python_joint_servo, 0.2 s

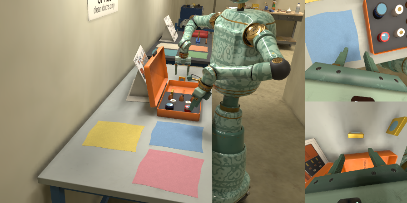R joints 53 84 -91 138 -148 79 -34, 233 -328 94, 0 1 -100, -96 29 0, 72. L joints 43 75 -64 123 85 -67 19, 374 295 125, 23 -25 -94, -73 -68 0, 48. Torso joints 429. Base. Camera 901 1540 726, -22 -89 -40, -97 22 5
right.servo_j([0.927, 1.458, -1.590, 2.415, -2.589, 1.384, -0.586])
right.gripper.move(0.072)
left.servo_j([0.752, 1.307, -1.124, 2.148, 1.486, -1.170, 0.336])
left.gripper.move(0.048)
torso.move(0.429)
base.move(0.000, 0.000, 0.000)

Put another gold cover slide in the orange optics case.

right.servo_j([0.891, 1.556, -1.592, 2.408, -2.552, 1.287, -0.483])
left.servo_j([0.752, 1.307, -1.124, 2.148, 1.485, -1.171, 0.337])
